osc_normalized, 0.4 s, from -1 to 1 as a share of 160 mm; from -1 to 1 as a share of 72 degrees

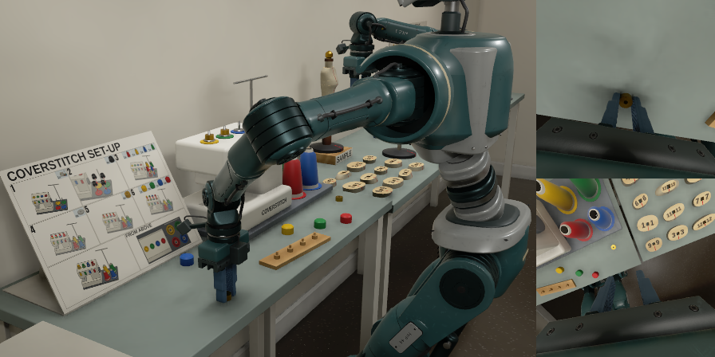R 361 -322 299, 1 0 -100, -18 -98 0, 38. L 324 392 14, -1 -2 -100, 0 -100 2, 21. Base. Camera -335 1295 599, 50 -81 -30, -85 -53 0

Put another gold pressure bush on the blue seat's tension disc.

[0.000, 0.000, 0.000, 0.000, 0.000, 0.000, 0.31, 0.005, -0.007, 0.065, 0.000, 0.000, 0.000, 0.73, 0.000, 0.000, 0.000]
